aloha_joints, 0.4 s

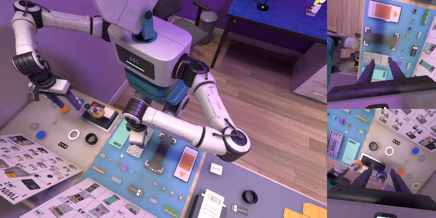R joints 118 38 -102 103 -68 91 34, 432 -162 197, 0 0 -100, 47 -88 0, 68. L joints 98 52 -82 125 -77 98 13, 351 191 150, 0 0 -100, 88 48 0, 51. Torso joints 303. Base. Camera 495 387 826, -41 -27 -87, -58 81 2
[1.715, 0.901, -1.436, 2.184, -1.350, 1.717, 0.233, 0.40, 2.057, 0.671, -1.780, 1.796, -1.180, 1.591, 0.602, 0.53, 0.303, 0.000, 0.000, 0.000]

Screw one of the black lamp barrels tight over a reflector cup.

[1.709, 0.932, -1.437, 2.194, -1.357, 1.722, 0.211, 0.40, 1.899, 0.470, -1.823, 1.677, -1.293, 1.441, 0.665, 0.53, 0.303, 0.000, 0.000, 0.000]
